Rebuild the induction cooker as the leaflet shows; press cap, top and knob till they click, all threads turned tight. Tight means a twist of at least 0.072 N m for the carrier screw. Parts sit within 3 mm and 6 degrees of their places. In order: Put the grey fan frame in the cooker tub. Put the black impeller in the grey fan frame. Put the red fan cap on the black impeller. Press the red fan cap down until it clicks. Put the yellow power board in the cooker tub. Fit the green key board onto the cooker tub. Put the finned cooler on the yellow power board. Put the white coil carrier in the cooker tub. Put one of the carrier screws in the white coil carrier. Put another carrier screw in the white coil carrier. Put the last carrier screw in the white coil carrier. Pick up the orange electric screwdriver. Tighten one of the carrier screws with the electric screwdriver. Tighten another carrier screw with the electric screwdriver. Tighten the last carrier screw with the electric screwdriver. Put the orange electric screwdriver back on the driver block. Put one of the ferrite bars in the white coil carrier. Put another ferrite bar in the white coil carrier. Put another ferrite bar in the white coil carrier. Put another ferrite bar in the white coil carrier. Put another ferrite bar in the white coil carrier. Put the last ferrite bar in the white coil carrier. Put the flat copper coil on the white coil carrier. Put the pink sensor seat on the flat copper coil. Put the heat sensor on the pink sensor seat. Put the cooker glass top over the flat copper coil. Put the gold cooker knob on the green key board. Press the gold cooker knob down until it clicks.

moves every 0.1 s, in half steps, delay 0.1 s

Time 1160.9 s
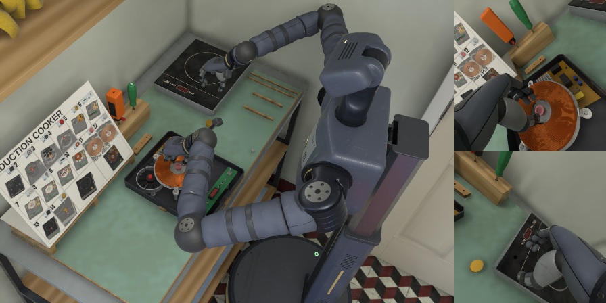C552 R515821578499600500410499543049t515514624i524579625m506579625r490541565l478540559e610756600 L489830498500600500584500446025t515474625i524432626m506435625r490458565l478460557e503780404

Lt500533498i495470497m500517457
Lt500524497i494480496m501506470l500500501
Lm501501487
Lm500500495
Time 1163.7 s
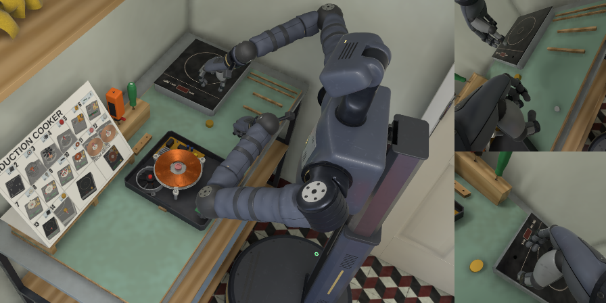C552 R515821578500600500410499543049t515514624i524579625m506579625r490541565l478540559e610755600 L547833526500600499548499412010t517471606i518437607m506456574r490460565l479461559e517795437

L515530506500504500500e527534497
L511532505e527532493
L507532505e529534489
L506534503e523528489
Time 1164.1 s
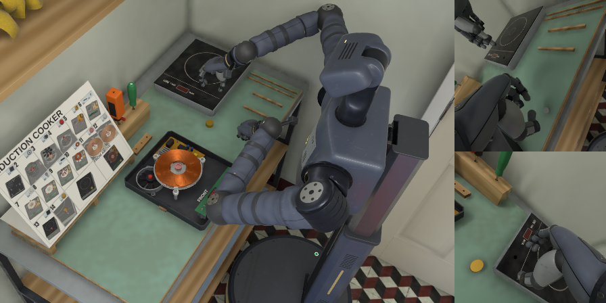C552 R515821578500600500410499543049t515514624i524579625m506579625r490541565l478540559e610755600 L551840528500600499545499411010t517471606i518436607m506457575r490460566l478461560e524803436

L504534500500502500500
L504534500
L500530500e516518488
L500518498e515516490
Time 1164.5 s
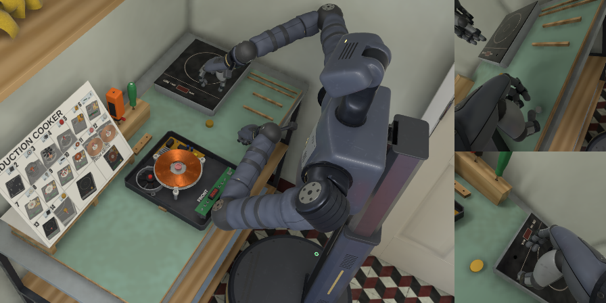C552 R515821578500600500410499543049t515514624i524579625m506579625r490541565l478540559e610756600 L553848529500600499544499410010t517471606i518436608m506457575r490460566l478461560e528807435

hold
hold
hold
L502508500502500500500
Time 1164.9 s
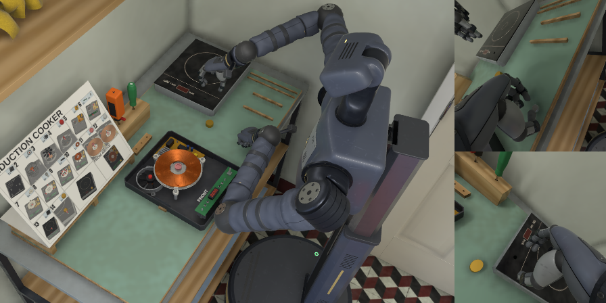C552 R515821578499600500410499543049t515514624i524579625m506579625r490541565l478540559e610755600 L553850529500600499544499410010t517471606i518436608m506457575r490460566l478461560e530809433

L506514499
L506516499
L502514500e515514494
L500510500
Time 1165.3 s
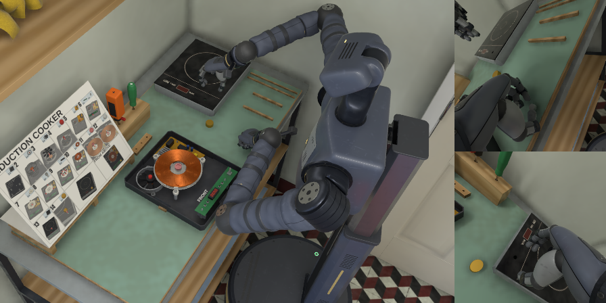C552 R515821578499600500410499543049t515514624i524579625m506579625r490541565l478540559e610755600 L554852529500600500544500410010t517471606i518436608m506457575r490460566l478461560e530810433

hold
hold
Lt500496500i500504500
Lt500495500i500505500
hold
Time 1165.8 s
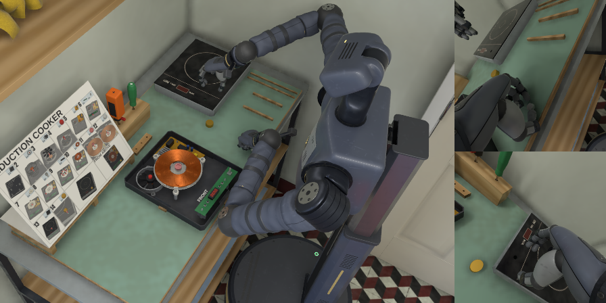C552 R515821578499600500410499543049t515514624i524579625m506579625r490541565l478540559e610755600 L554854529500600500544500410008t517470606i518436608m506457575r490460566l478461560e532812432

Li500505500
Lt500498500i500505500
Lt500502499i500501499
Lt501499498i501502498m500500498r500500498l501500498
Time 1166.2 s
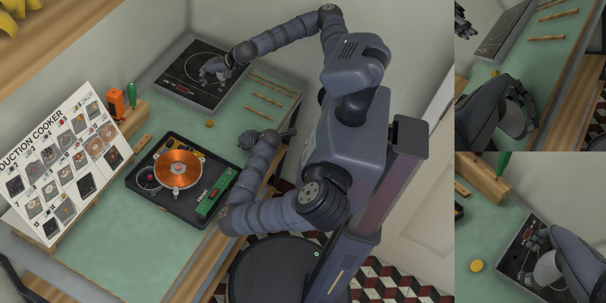C552 R515821578499600500410499543049t515514624i524579625m506579625r490541565l478540559e610755600 L554854529500600500544500410002t517466607i518441608m506457574r490460566l478461560e532812432

Lt501496497i501504497m500500497r500500497
Li501503498m500500497r500500497l501500497
Lt500495498i500505498m500500497r500500497
Lt500496499m500500497r500500497l501500497
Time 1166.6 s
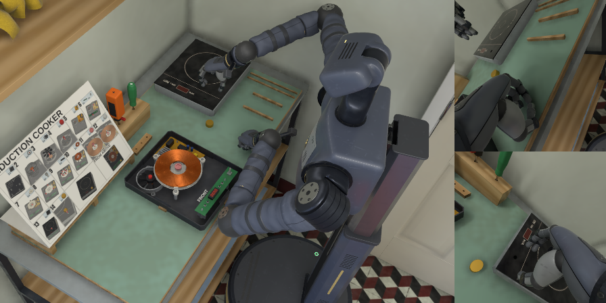C552 R515821578499600500410499543049t515514624i524579625m506579625r490541565l478540559e610755600 L554854529500600500544500410002t518466605i519442607m506457572r490460564l479461557e532812432

Lm500500497r500500497
Lm500500497r500500497l500500498
L500498500m500500497r500500497l500500498
L498476498
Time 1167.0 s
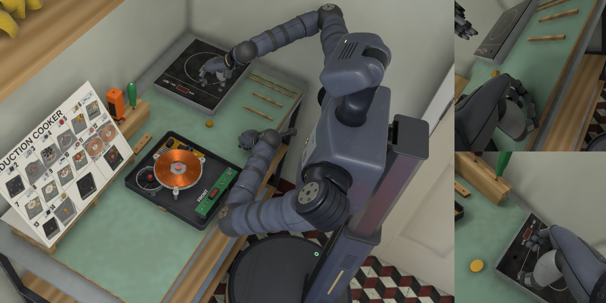C552 R515821578499600500410499543049t515514624i524579625m506579625r490541565l478540559e610755600 L554854529500600500544500410002t518466606i518442608m506457568r490460560l479461554e532812432

L496452498t500495498i501506498m500500497r500499498l500499498
L485432494502498500500
L471424487
L447432474500496500500i501506497m500499499r499499499l500499499
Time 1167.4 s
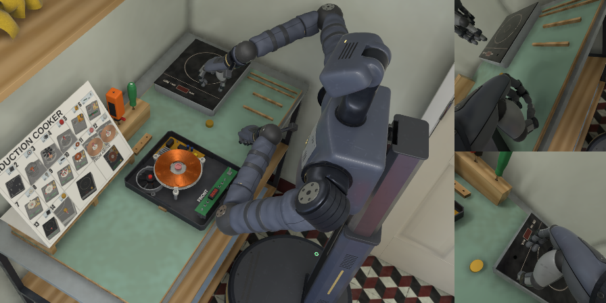C552 R515821578499600500410499543049t515514624i524579625m506579625r490541565l478540559e610755600 L553847528500600500544500410002t518466606i518442608m506457565r491460558l479460552e530810433

L424448465498494500500e454472466
L408470457498492500500e453474450
L403486454498490500500m500499499r500499499l500499499e461478439
L399494452500490500500
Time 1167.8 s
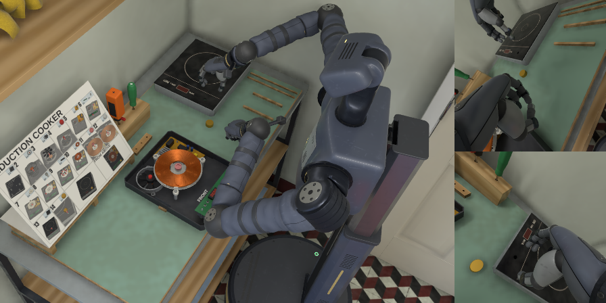C552 R515821578499600500410499543049t515514624i524579625m506579625r490541565l478540559e610756600 L538833521500600500548500412002t517466606i518442608m506456563r490459557l478459551e521805426

L399496452500492500500
L401496454500492500500
L401496454500490500500
L399498452498490500500
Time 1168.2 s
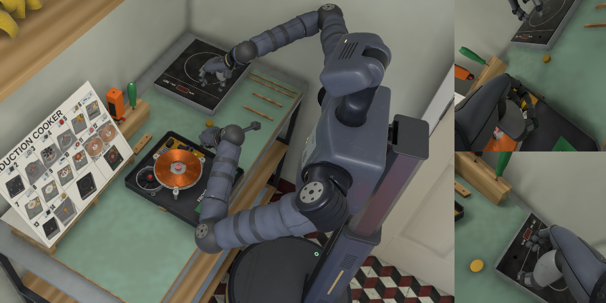C552 R515821578499600500410499543049t515514624i524579625m506579625r490541565l478540559e610755600 L516832511500600500554500416003t517466606i518442608m506455563r490458556l478458550e515801412

L401498452498492500500
L406498457500492500500e483474456
L416504462500492500500
L445518473
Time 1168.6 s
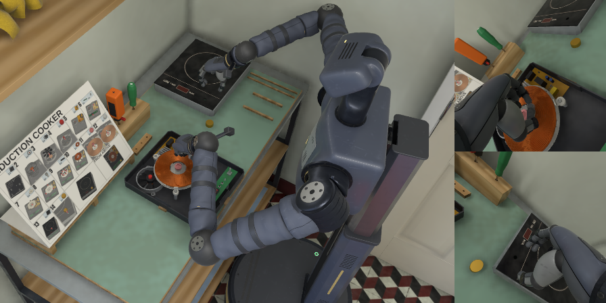C552 R515821578499600500410499543049t515514624i524579625m506579625r490541565l478540559e610755600 L495832501501600499559499419003t517466606i518442608m506455563r490458556l478458550e512796402

L473530487500498502500
L495524495
L500508500
hold
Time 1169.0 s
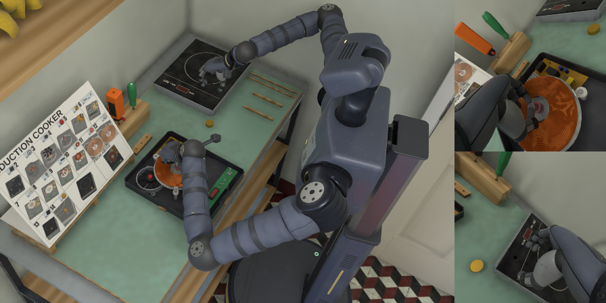C552 R515821578500600500410499543049t515514624i524579625m506579625r490541565l478540559e610756600 L488836497500600499561499421003t517466606i518442608m506455563r490458556l478458550e512796398

hold
hold
L502504500502500500500
L502508502
L502510502
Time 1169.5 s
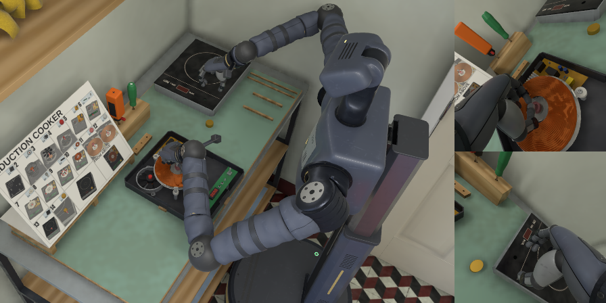C552 R515821578499600500410499543049t515514624i524579625m506579625r490541565l478540559e610756600 L488837498500600500561500421003t517466606i518442608m506455563r490458556l478458550e512796398

L502510500500500498500
L500512500
L500512500
hold
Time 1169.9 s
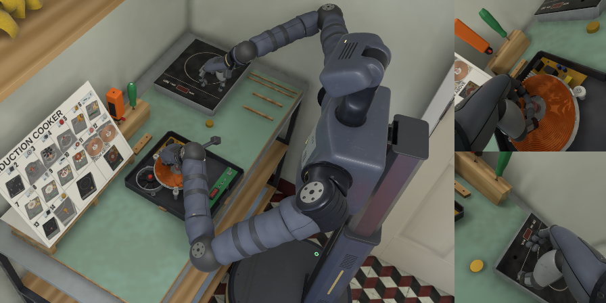C552 R515821578499600500410499543049t515514624i524579625m506579625r490541565l478540559e610756600 L488839498501600500561500421003t517466606i518442608m506455563r490458556l478458550e513797398

hold
Rt501501500i500502500 L500504498
Rt521512500i501515499m500507502r500499503
Rt546533490i502536493m500523503r499500521l501498508
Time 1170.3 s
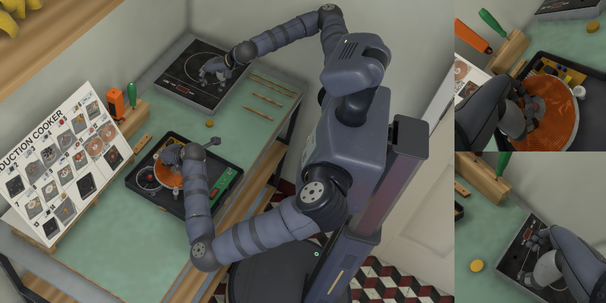C552 R515821578499600500410499543049t516515625i524580625m506579625r490541566l478540559e610756600 L488840498500600500561500421003t517466606i518442608m506455563r490458556l478458550e513797398

Rt551554474i502551481m499554492r495532551l495512535
Rt528565459i502544476m498557482r493585541l485551542
Rt496559458i500523484m498541480r493601505l479576519
Rt485535474i500508493m499521484l484564492
